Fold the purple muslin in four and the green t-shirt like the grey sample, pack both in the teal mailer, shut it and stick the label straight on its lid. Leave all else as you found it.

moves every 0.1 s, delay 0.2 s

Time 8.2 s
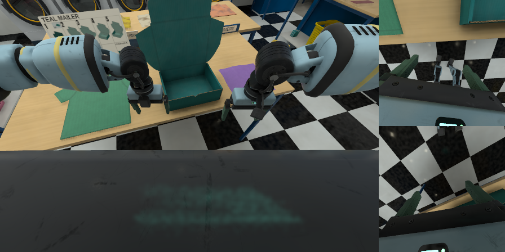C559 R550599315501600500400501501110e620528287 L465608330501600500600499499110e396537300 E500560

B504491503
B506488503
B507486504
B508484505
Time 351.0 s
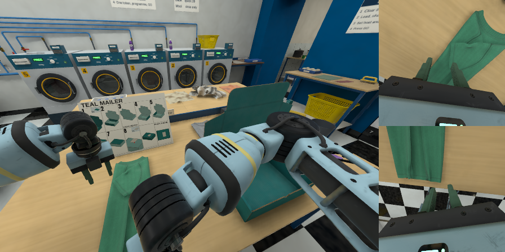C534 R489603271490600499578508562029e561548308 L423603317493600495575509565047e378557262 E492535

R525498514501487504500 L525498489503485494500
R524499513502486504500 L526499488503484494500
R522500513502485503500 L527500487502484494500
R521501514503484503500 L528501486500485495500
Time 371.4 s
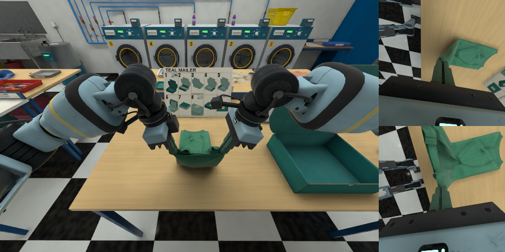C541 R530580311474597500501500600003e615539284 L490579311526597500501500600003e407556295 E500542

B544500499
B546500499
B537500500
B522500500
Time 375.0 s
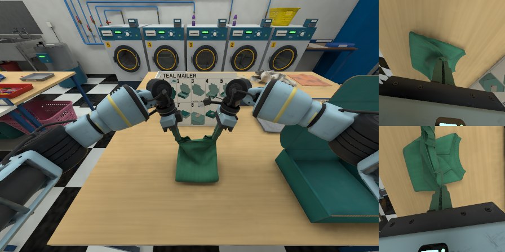C541 R530601342474596487501514599003e598550294 L491601342526596487501513599003e421561298 E500542

R500519509498500500500 L500518509498500500500
R500517507498500500500 L500517507498500500500
R500517505 L500517505
R500516505499500499500 L500516505499500500500
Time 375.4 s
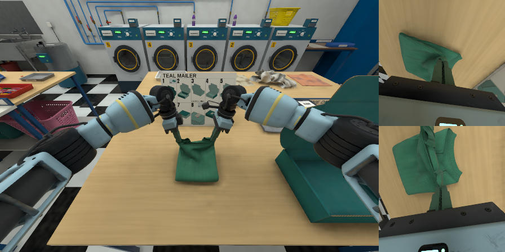C541 R530609347474595484501517599003e593554295 L491609347526595483501517599003e426564298 E500542

R500514504499500499500 L500514504498500500500
R500513503499500500500 L500513503
R500512503499500500500 L500512502
R500510502499500500500 L500510502499500500500
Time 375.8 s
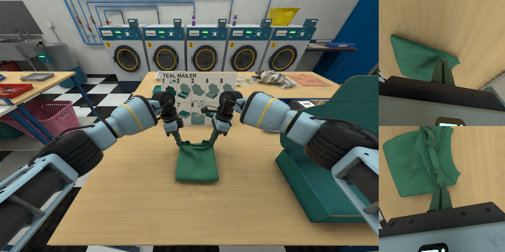C541 R530616348474595482501519598003e589557296 L491615349526595481501519598003e430566298 E500542

R500509502 L500509502
R500509501499500500500 L500509501
R500506501 L500506500
R500502500
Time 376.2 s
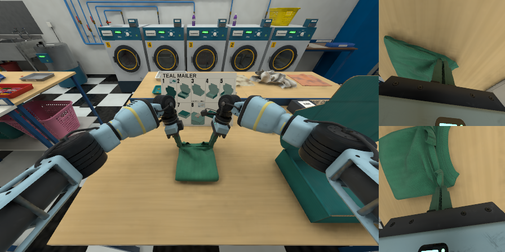C541 R530621349474595480501520598003e586560296 L491620350526594480501520598003e432568298 E500542

hold
L500500500499500501500
hold
hold
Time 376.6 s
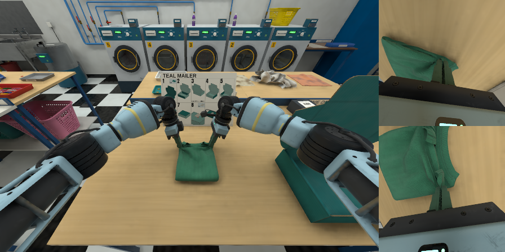C541 R530621349474595480501521598003e586560296 L491621350526595480501520598003e432568298 E500542

R500500504501500500500 L500501504501500500500
R500500508502500500513 L500500507502500500513
R500500508503500500500 L500500507503500500500
R500500506504500500500 L500500507505500500500
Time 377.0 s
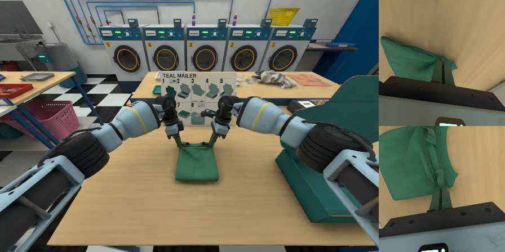C541 R530621351474595482501519598003e585560297 L491621351525595481501520598013e434567298 E500542

R500500506506500500500 L500500507506500500500
R500500508507500500500 L500500508506500500500
R500500510507500500500 L500500509507500500500
R499500510506500500500 L500499511507500499500
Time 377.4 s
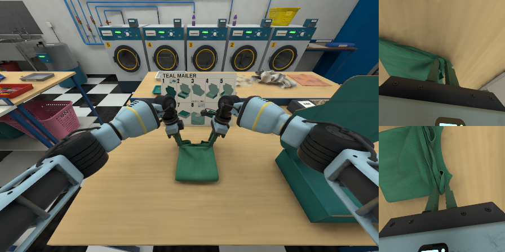C541 R530621354474596489501511599016e586560296 L491621354525596488501512599016e432567298 E500542

R500499510507500500500 L500499511507500499500
R500499510507500500500e504495500 L500499511507500500500
R501498510506501500500 L500498510506500500500
R500496510505500500503 L500496510505500500503
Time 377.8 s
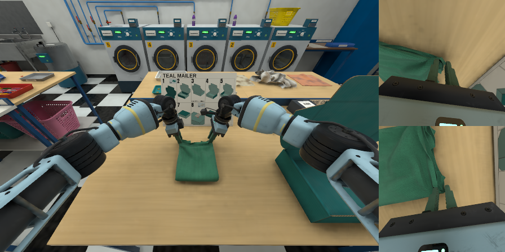C541 R530621358474597498501502600016e587559296 L491621358526597497501502600016e431567298 E500542

R500492509506500500500 L500492509505500500500
R500487507507500500503 L500488507505500500503
R500480500507500500500 L498481503504499500500
R500474492507500501506 L498474498503500500506
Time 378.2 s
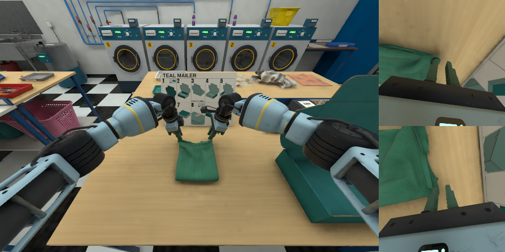C541 R530618362474596506501494600022e588557296 L491618362526596505501495600022e431566298 E500542

R500469482508500501500 L497469492501500500500
R500468474508500500506 L498468487500500500506
R500468467509500500500 L498468483499500500500
R500473465508500500500 L499472482498500500500
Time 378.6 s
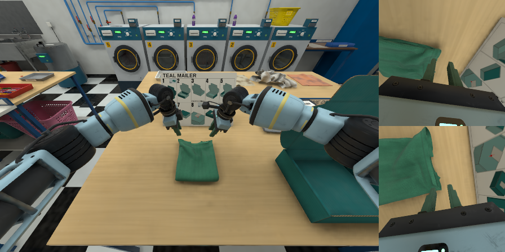C541 R530607357474595518501482598034e597552294 L490606360526596508501491600034e426562299 E500542

R500484476 L500484488
R500495491501500500500
L500501501
hold
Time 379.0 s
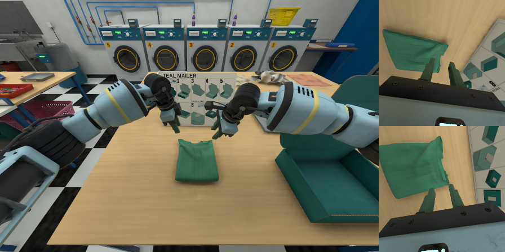C541 R530597346474593527501472596034e608547289 L489597355526596507501492600034e421558299 E500542

hold
R498500496500502501500 L498499499500503501500
R496501492500504502500 L497500500499505501500
R494501490500505502500 L496500500499506501500
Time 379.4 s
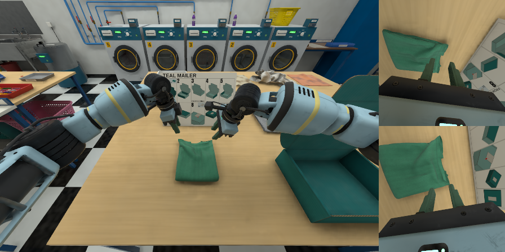C541 R530597345474593527502472596034e608547288 L489597355526596507501493600034e421558299 E500542

R494501490500506502503 L496500500500506502503
R494501489500507502500 L495500500500507502500
R493501487500507502500 L495500499500508502500
R491501486500508503500 L494500499500509502500
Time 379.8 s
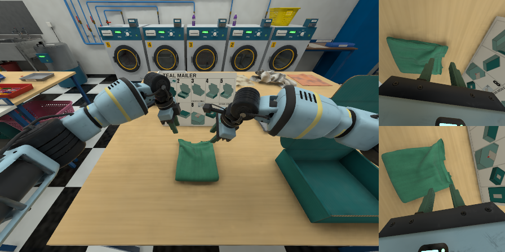C541 R528598341474592530510472595037e609547288 L488597355524597504511493599037e421557299 E500542

R490501486500509504500 L493500500500510503500
R489501485500510504500 L493500500500511503500
R488502483500511504503e496500502 L494500499500512503503
R487502483500511504500 L493501499499512503500
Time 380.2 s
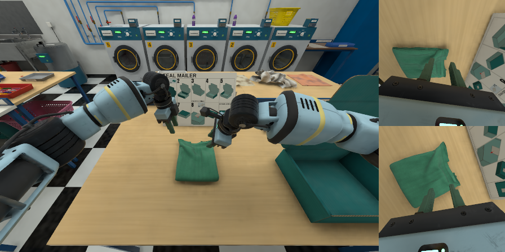C541 R523598334474590534526473593037e609548288 L485597354520598500527494596037e422556299 E500542

R485501483500512504500 L492500500499513504500
R484503484499513505500 L492500499500515504500
R483503485499514505503 L493500499500516504503
R481503486499515505500 L493500499499516504500
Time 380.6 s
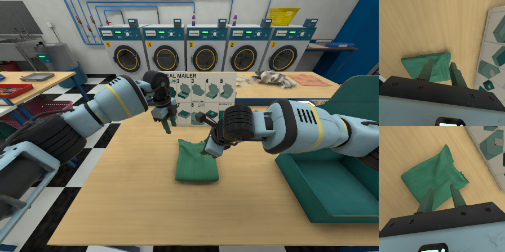C541 R517599328474589538542474587040e606549289 L482597354515599496543497590040e423555299 E500542

R480502488498516506500 L494500499499517504500
R479503489497516507500 L494501499499517504500
R478504488496516507503 L494503498499518505503
R478504489495515507500 L495504498500518504500
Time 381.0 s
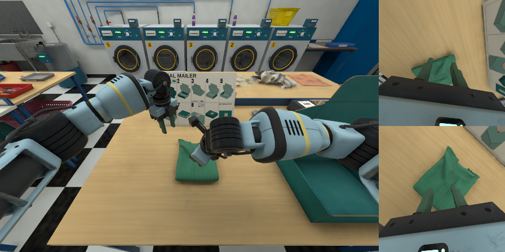C541 R508600322476587543565482574043e597554293 L479597354507599492567501574043e425552300 E500542

R479503490495515507500e478508506 L495504497500517504500
R479503492496515507500e478506506 L495504497499516504500
R479504492496514507503 L496505497499516504503
R480504493496513506500 L496506496499515503500
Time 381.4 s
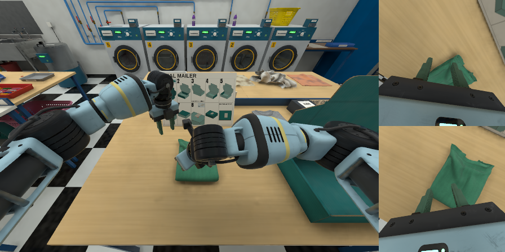C541 R500602318477588542580493559046e590557296 L477599353500600491582505557046e426552300 E500542

R481502495497512505500 L496505496499514503500
R482503495497511505500 L496505497499512503500
R483503497497509505500 L498505497500511503500
R486502498497508504500 L499505497500510502500
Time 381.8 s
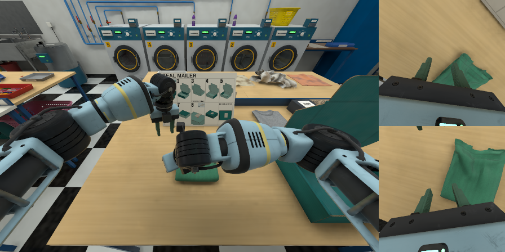C541 R491603316477588542590503543049e581561297 L475601351493599491592510537049e427552300 E500542

R487502498498508503503 L499504498499509502503
R487502498498507503500 L498504498499508502500
R489502499498506503500 L499503498500507502500
R490501500499506503500 L499503498500506501500
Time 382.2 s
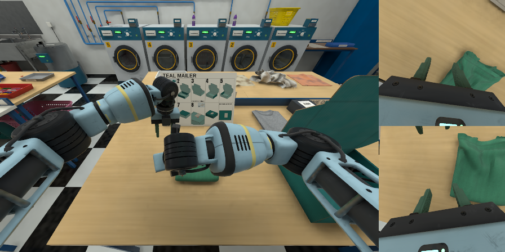C541 R484604315477588542595511530052e572564298 L474603350487599492597514522052e427552300 E500542

R491501499499506503500 L500503498500506501500
R494501499
hold
hold
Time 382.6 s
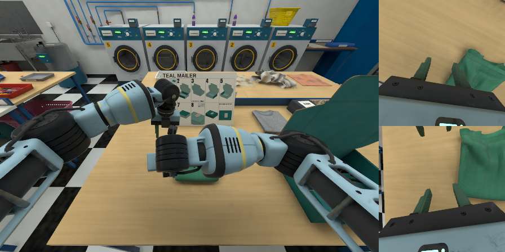C541 R481605314477588542596514522052e569566298 L474605349485599493598516514052e427553300 E500542

hold
B500498499
B500493495
B499486489
L502500500 B499479483
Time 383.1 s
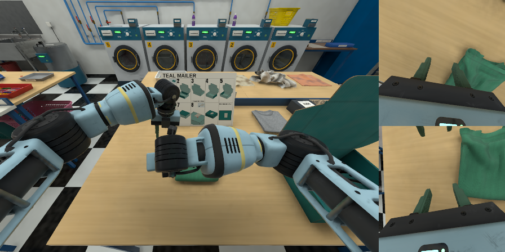C541 R481605314477588542596514522052e569566298 L474605349485599493598516514052e427553300 E500542

B499473479
B499469476
B499467475
B499468475
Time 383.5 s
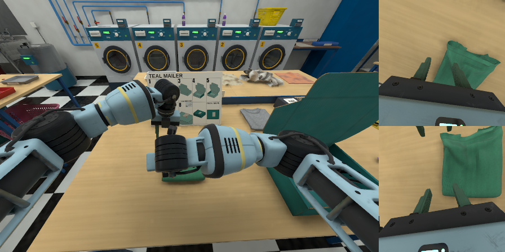C541 R481605314477588542596514522052e566566298 L474605349485599493598516514052e424553300 E500542

B498470477
B498474480
B499479484
B500486489
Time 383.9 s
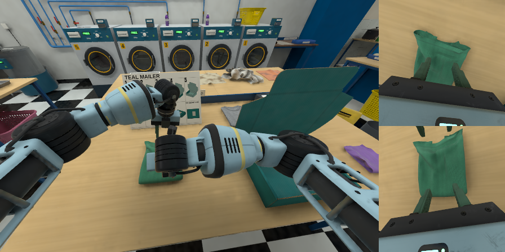C541 R480605314477588542596515522052e566566298 L474605349485599493598516514052e424553300 E500542

B500494494
hold
hold
hold
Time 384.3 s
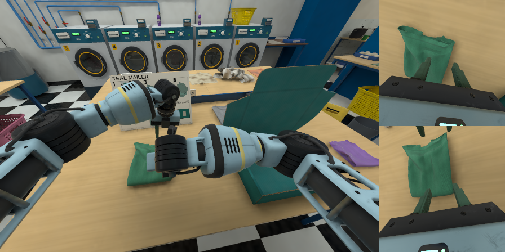C541 R480605314477588542596515522052e568566298 L474605349485599493598516514052e426553300 E500542

hold
hold
hold
hold
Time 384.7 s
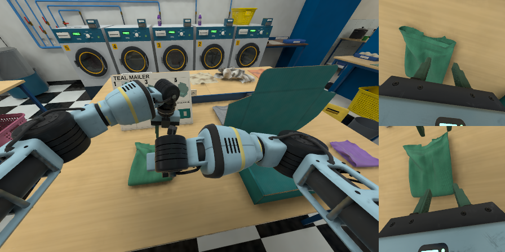C541 R480605314477588542596515522052e568566298 L474605349485599493598516514052e426553300 E500542

R501505501 L500505500
R502509501 L501510501
R503513501 L502514501
R503515502 L502515501
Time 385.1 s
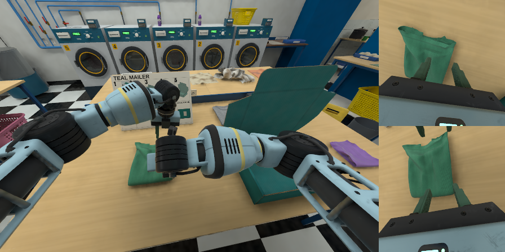C541 R481607315477588542596514522052e569567297 L474607349485599493598516514052e427554300 E500542

R503519502 L502518500
R503519502 L502520501
R502519501 L501520500
R501518501500500499500 L500519500
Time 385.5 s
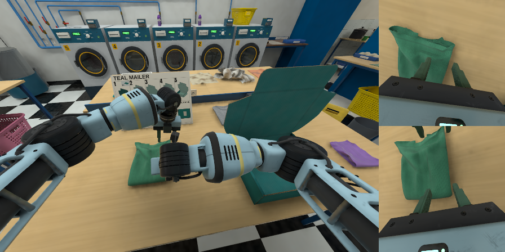C541 R482614315477588542596514522052e571571296 L475614350485599493598516514052e429557300 E500542

R500517500 L500516500
R499514499500500500500 L500514500
R500511500 L500511500
R500509500 L499509500
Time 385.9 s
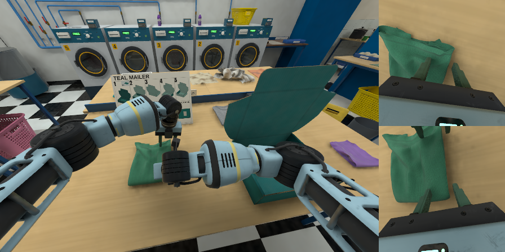C541 R482621315478588542597513522052e571574295 L475621350485599493598516514052e429560300 E500542

R500507500 L499506500
R499504500 L499504500
R499502500 L500502500
hold
